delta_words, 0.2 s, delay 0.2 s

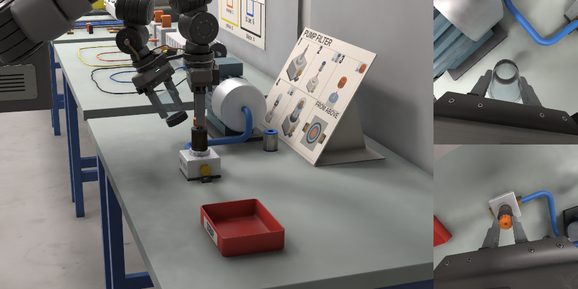R -43 459 1591, 0 100 0, -13 0 99, 26. L -126 504 1843, 44 90 -1, -53 25 -81, 57. Base. Camera 596, 0 31 95, 100 1 0

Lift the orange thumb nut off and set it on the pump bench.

R up 13 near 1 tipaway 0 close 26 L right 0 close 10 B500500500
